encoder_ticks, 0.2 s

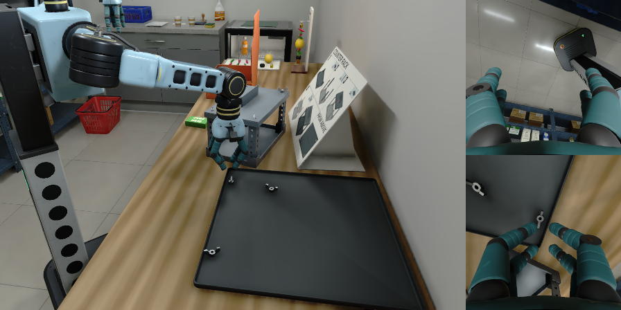R joints 67 113 -84 114 -88 73 27, 286 -525 928, -1 0 -100, -89 45 1, 15, tips 19 -16 131, 19 16 131, -19 16 131, -19 -16 131. L joints 153 74 -116 127 -55 107 -64, 311 270 1173, 0 0 -100, -48 -88 0, 112, tips 19 66 131, 19 -66 131, -19 -66 131, -19 66 131. Torso joints 715. Base. Camera -192 -1187 1404, 52 70 -49, 80 -60 0
2815,3335,1091,3340,1049,2879,2361,15,19,-16,131,19,16,131,-19,16,131,-19,-16,131,3786,2885,728,3498,1417,3268,1323,112,19,66,131,19,-66,131,-19,-66,131,-19,66,131,715,0,0,2048

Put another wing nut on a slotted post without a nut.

2800,3259,1090,3213,1115,2943,2396,16,20,-15,130,19,16,131,-19,15,131,-19,-16,131,3785,2883,728,3497,1417,3267,1323,112,19,66,131,19,-66,131,-19,-66,131,-19,66,131,715,0,0,2048
